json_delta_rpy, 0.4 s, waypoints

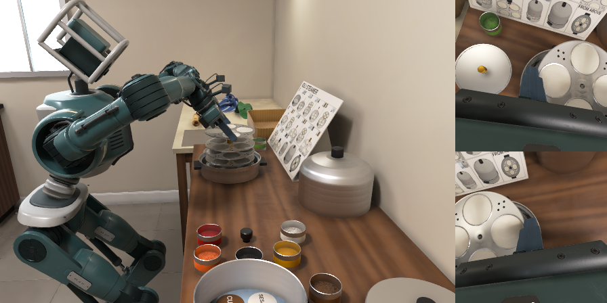R 490 -69 982, 61 2 -79, 5 -100 1, 0. L 481 118 982, 61 5 -79, 6 -100 -1, 0. Base. Camera 423 -1134 1315, 4 94 -34, 100 -5 -2

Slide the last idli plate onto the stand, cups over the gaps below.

{"right": {"position": {"x": -0.5, "y": 2.4, "z": -13.0}, "rotation": {"roll": 0.6, "pitch": -0.1, "yaw": 0.5}}, "left": {"position": {"x": -0.8, "y": -2.9, "z": -13.3}, "rotation": {"roll": -0.5, "pitch": -0.2, "yaw": -0.5}}, "base": {"forward": -0.1, "left": -0.2, "turn_left": 0.0}}
